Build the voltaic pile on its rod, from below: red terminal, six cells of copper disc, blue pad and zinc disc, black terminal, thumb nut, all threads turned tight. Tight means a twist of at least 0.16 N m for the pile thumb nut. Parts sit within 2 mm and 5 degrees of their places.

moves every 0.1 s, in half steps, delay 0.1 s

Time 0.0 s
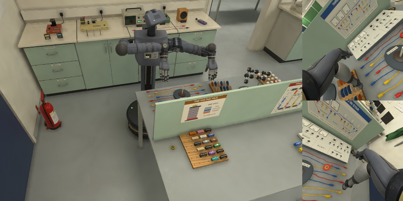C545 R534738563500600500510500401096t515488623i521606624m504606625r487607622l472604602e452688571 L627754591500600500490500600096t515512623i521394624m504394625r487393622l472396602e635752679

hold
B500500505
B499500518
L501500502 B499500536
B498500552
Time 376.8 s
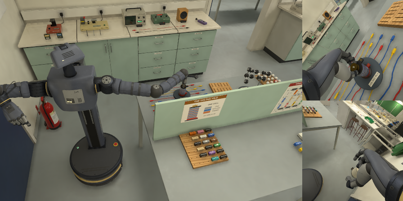C545 R335720428515598514567500426040t515509616i515585617m507543574r490540566l478539559e245709467 L578779585500600500471500404020t515472624i524437625m506438625r490458556l478458551e514728505

L500498500500534500500
L500500500500536500500
L500500500500536500500
L500498500500530500500
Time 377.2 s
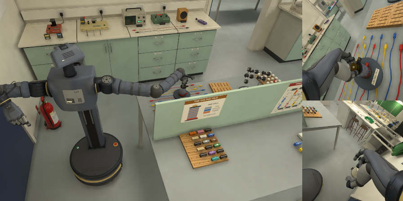C545 R335720428515598514567500426040t515509616i515585617m507543574r490540566l478539559e245709467 L578779585500600500448500415020t515472624i524437625m506438625r490458556l478458551e514727503

L500498500500518500500
hold
hold
hold
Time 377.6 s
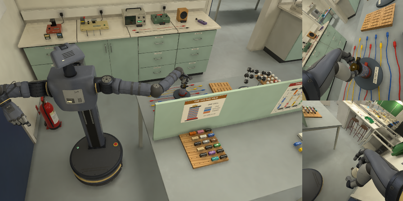C545 R335720428515598514567500426040t515509616i515585617m507543574r490540566l478539559e245709467 L578779585500600500439500421020t516472624i524437625m506438625r490458556l478458551e514726504

hold
hold
L501498497
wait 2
Lt502477493i498512496m500511496
Lt500495499i499503499m500503499
Lt500501500i500499500m500499500
L501500497500494500500t500502500i500498500m500498500
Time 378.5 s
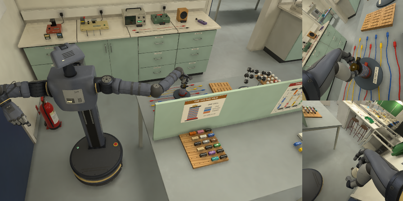C545 R335720428515598514567500426040t515509616i515585617m507543574r490540566l478539559e245709467 L578779585500600500439500421021t515473624i524437625m506437626r490458556l478458551e514726503

L499500498500468500500t500503500i500497500m500497500
L500500500498442501500t500504500i500495500m500494500r500500501l500500501
L502500499498428501500t500504500i500494500m500493499r500500503l500502503
L500500500500430500500t500502500m500494499r500501504l501503504
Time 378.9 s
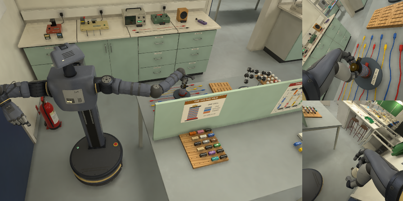C545 R335720428515598514567500426040t515509616i515585617m507543574r490540566l478539559e245709467 L578778584500600500457500410029t515476624i524433625m506433626r490458556l478458551e514727503

L499498503502454499500i499498500m500497499r500502507l500501503
Lt500499500m501500500r500500504l501502503
L498500501r500500504l501502503
Lt500496500i500504500m500503500r500500504l501501505
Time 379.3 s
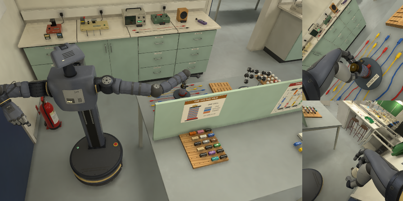C545 R335720428515598514567500426040t515509616i515585617m507543574r490540566l478539559e245709467 L579778585500600500490500401035t515478624i524429625m506428625r490459563l478460555e514729507

Lt500495500i500505500m500505500r500501503
Li500505500m500505500l500499502
Lt500496500i500505500m500505500
Lt500496500i500505500m500505500
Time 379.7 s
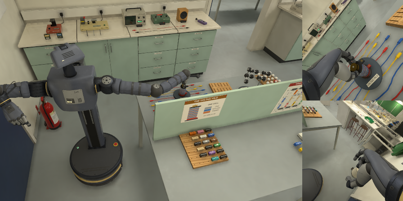C545 R335720428515598514567500426040t515509616i515585617m507543574r490540566l478539559e245709467 L578779585500600500490500401026t515474624i524433625m506432625r490460566l479461560e514729507

Lt500496499i500503499m500502499
Lt501482495i499508497m500508497r500500498l500500498
Lt503470489i498514495m499513494r500500497
Lt504467486i497516494m499516493l501500497
Lt504467486i497517494m499517493r500500497
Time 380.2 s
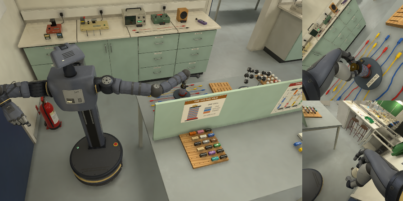C545 R335720428515598514567500426040t515509616i515585617m507543574r490540566l478539559e245709467 L578779585500600500490500401021t515471624i524436625m506435625r490460564l479461558e514729507

Lr500500497l501499497
Li497518494
Lr500500497l500500498
Ll500500498
Lr500499497l500500498
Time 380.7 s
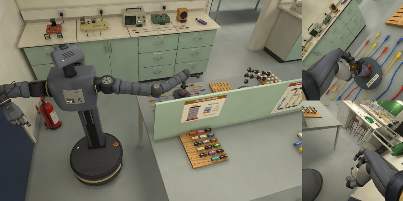C545 R335720428515598514567500426040t515509616i515585617m507543574r490540566l478539559e245709467 L578779585500600500490500401020t515471624i524436625m506435625r490460560l479460554e514729507

hold
Lr500499498l500499498
hold
L499500503r499499498
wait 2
L499500503500514500500
L499500503500528500500
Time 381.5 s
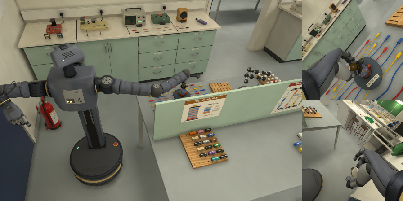C545 R335720427515598514567500426040t515509616i515585617m507543574r490540566l478539559e245709467 L578779585500600500490500401020t515471624i524436625m506436625r490458556l478459551e514729507

L498498501500534500500
L500498500501534502500
L501500502500536500500
L501500502500536500500
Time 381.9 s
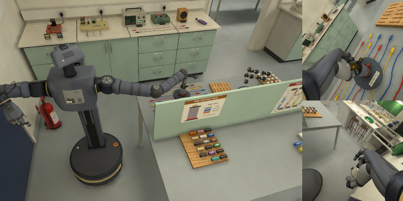C545 R335720428515598514567500426040t515509616i515585617m507543574r490540566l478539559e245709467 L578779585500600500468500405020t517471624i523436625m505436625r490458556l478459551e514728504

L500500500502534499500t501467486i498517494m500515493r500499500l500499500
L501500502502534499500
L501500502500536500500
L501498502500536500500
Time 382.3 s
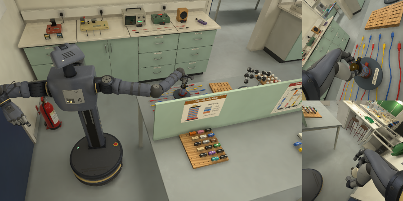C545 R335720427515598514567500426040t515509616i515585617m507543574r490540566l478539559e245709467 L578779585500600501445500417020t516471624i524436625m505436625r490458556l478458551e514726503

L501500502500536500500
L501500502500532500500
L501498502499520498500
Lt499467486
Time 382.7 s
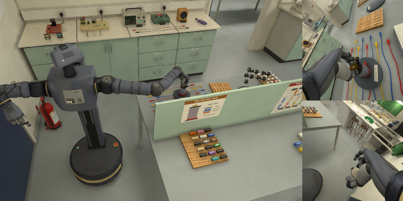C545 R335720427515598514567500426040t515509616i515585617m507543574r490540566l478539559e245709467 L578779585500600501425500433020t517471624i524437625m505436625r490457556l478458551e514724505

L501500502500502500500
hold
Lt498474491i498512496m500511496
Lt499491498i499504499m500504499
Lt500501500i500499500m500499500
L500500500t500502500i500498500m500498500
L500500500500494500500t500503500i500497500m500497500
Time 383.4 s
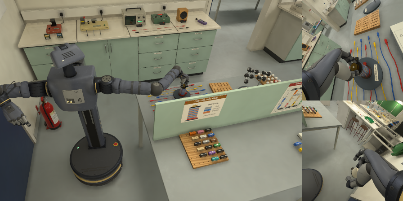C545 R335720427515598514567500426040t515509616i515585617m507543574r490540566l478539559e245709467 L578778585500600500423501436022t518473625i524436625m505436625r490457556l478458551e514724506

L500500500500468500500t499503500i500496500m500496500
L500500500498442501500t498505500i500494500m500495500r500501502l501502502
L501500497500428500500t498503500m501496500r500502506l500501503
L501500497500430500500r500501505l501502506
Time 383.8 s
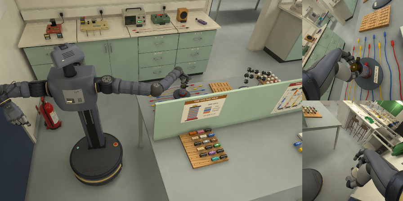C545 R335720428515598514567500426040t515509616i515585617m507543574r490540566l478539559e245709467 L578779585500600500439500421030t517477625i524431625m505431625r490458557l478459552e514725504

L502500499500456500500t499500500i499500500r500501503
L499500503500482500500r500500502l500500503
Lr500500502l500500502
Lt499495500i500504500m500504500r500500504l500500503
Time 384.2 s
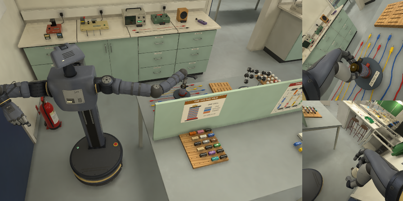C545 R335720428515598514567500426040t515509616i515585617m507543574r490540566l478539559e245709467 L578779585500600500469500405034t516478625i524429625m506429625r490459562l479461557e514727504

Lt499494500i500505500m500505500l501501502
Li500505500m500505500
Lt500500499i500505500m500505500
Lt500501500i500505500m500505500
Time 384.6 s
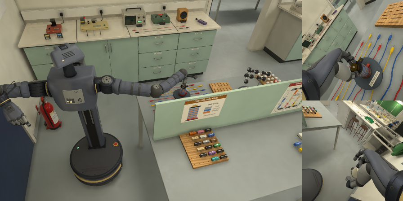C545 R335720427515598514567500426040t515509616i515585617m507543574r490540566l478539559e245709467 L578779585500600500469500405026t515475625i523433625m506433625r490459566l479461560e514727504

Li500505500m500505500
Lt501486497i499505498m500504498r500500499l500500499
Lt503472491i498510496m499509495r500500497l500500497
Lt504462485i498515494m499514493l501500497
